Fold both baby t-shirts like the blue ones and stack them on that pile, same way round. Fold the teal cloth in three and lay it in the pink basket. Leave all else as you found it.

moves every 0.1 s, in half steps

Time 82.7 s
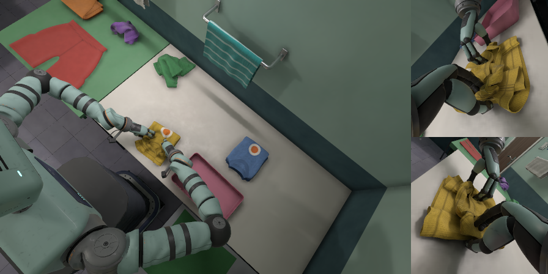C572 R480756315492599515452483586027t512518604i518557606m504559606e526682233 L455757330518598499402518505028t513479605i518440606m503439605e360702364

R498506501t500505500i500493500m500494500 Lt500496500i500508499m500499500
Ri500493499m500494499 L498504501t500496500m500499500
Rt500505500i500492499m500494499 L500504500t500496500i500502500
R499506498t500505500i500496499m500499499 Lt500495500
Rt500505500 L500504500t500495500
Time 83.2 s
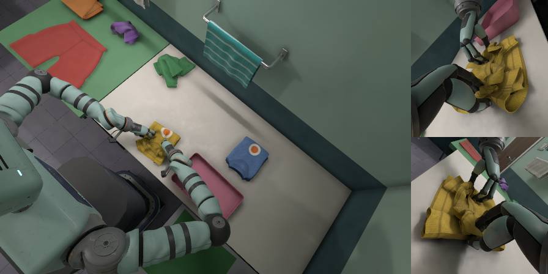C572 R479757316492598516452482586016t512524605i518551606m504553605e526683233 L456756330518598499402518505020t513474605i518443606m503440605e360702364

R501506497498500501500t501505500 Lt500495500
R500504500t501505500 L501504502t500495500
Rt501505500m500501501 Lt500494500
Rt500505500 L502504499t500494500
R500504500t500506500 Lt500494500
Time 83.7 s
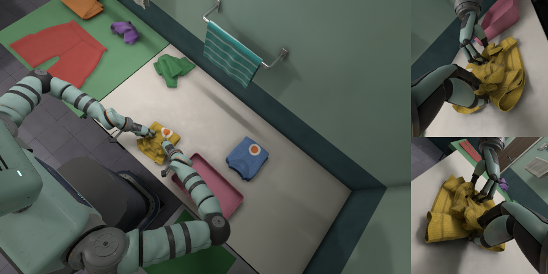C572 R479757316491598516452482586010t513530605i518551606m504554605e526682234 L456756330518598499402518505014t513468605i518443606m503440604e361702364

R498504501t500506499m500501500 Lt500493499
Rt500507499 L503506501t500492499i500502500
Rt500507499 Lt502483494i500511497m500504500
L500504500t504471485i499522492m500510498
Rt502514494i499490496m500496499 Lt506462477i499528488m500513496
